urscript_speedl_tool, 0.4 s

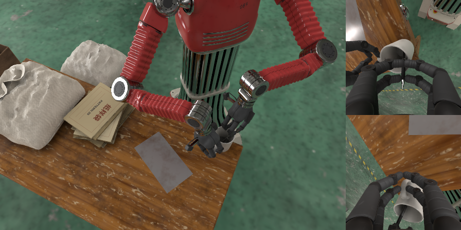R 146 936 379, 28 95 -15, -60 30 74, 0, tips 18 -7 146, 18 6 146, -18 12 147, -18 -13 147. L 229 906 454, -15 95 -26, 76 28 59, 0, tips 18 8 130, 18 -5 130, -18 -11 130, -18 11 130. Camera 1015, 0 86 50, 100 1 0

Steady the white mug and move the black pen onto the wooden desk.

speedl(in_tool([0.000, 0.000, 0.000, 0.00, 0.00, 0.00]), a=5) # right
rq_move(255) # right
set_thumb([0.000, 0.000, 0.000]) # right
set_index([0.000, 0.000, 0.000]) # right
set_middle([0.000, 0.000, 0.000]) # right
set_ring([0.000, 0.000, 0.000]) # right
speedl(in_tool([-0.025, -0.019, -0.118, 0.00, 0.00, 0.00]), a=5) # left
rq_move(255) # left
set_thumb([0.000, 0.000, 0.000]) # left
set_index([0.000, 0.000, 0.000]) # left
set_middle([0.000, 0.000, 0.000]) # left
set_ring([0.000, 0.000, 0.000]) # left
